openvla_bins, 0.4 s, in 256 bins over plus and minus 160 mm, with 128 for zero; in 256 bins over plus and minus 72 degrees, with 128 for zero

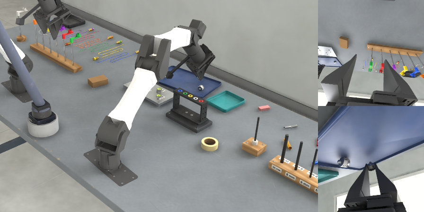R 160 -117 1878, 44 46 77, -55 -55 63, 19. L -426 -279 1816, 23 72 66, -64 -40 65, 75. Camera 885, 3 -86 -51

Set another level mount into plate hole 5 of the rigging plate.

99 117 98 109 89 97 56 128 128 128 128 128 128 255
